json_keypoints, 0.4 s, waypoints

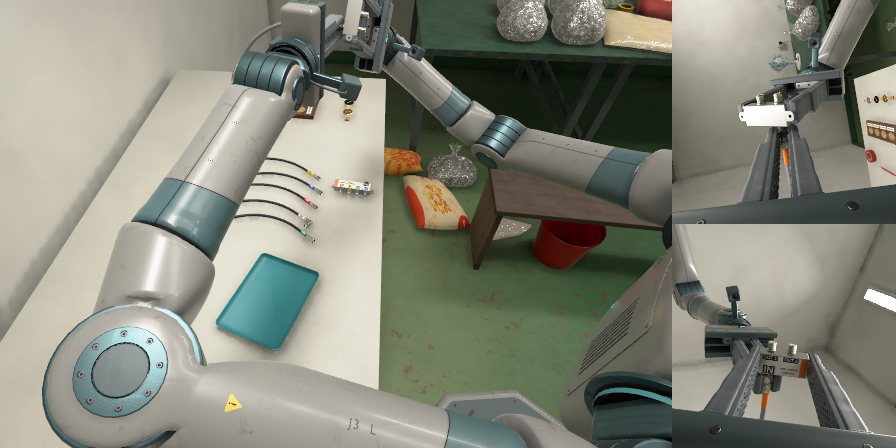R 675 -102 1287, -30 77 56, 23 -51 83, 54. L 695 -71 1279, 40 -90 -15, -6 14 -99, 10. Camera 239 440 1584, 43 -49 -76, -75 -66 0
{"right": {"points": [710.8, -194.6, 1220.0, 666.9, -82.8, 1256.5, 683.6, -120.6, 1317.8]}, "left": {"points": [646.8, 37.8, 1296.6, 693.9, -68.6, 1263.5, 695.8, -72.7, 1293.6]}}

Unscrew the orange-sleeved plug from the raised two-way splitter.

{"right": {"points": [714.6, -206.7, 1262.7, 669.3, -91.0, 1261.3, 675.4, -105.7, 1323.4]}, "left": {"points": [650.8, 24.4, 1337.2, 691.9, -68.3, 1272.3, 695.7, -76.8, 1290.0]}}
